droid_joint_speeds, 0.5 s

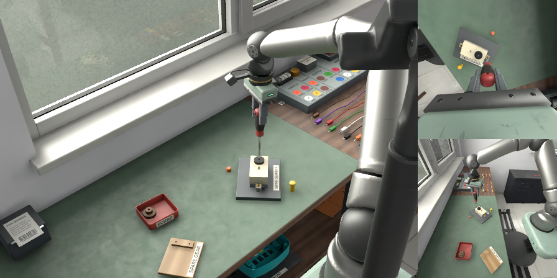R joints 65 42 62 96 -39 67 -65, 529 -196 194, 1 2 -100, 95 -30 0, 28. Torso joints 404. Base. Camera -283 645 1026, 62 -49 -61, -66 -75 -6

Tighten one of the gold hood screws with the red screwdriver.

[-0.26, -0.25, -0.48, 0.03, 0.35, -0.20, 1.92, 0.83, 0.002, 0.000, 0.000, 0.000]
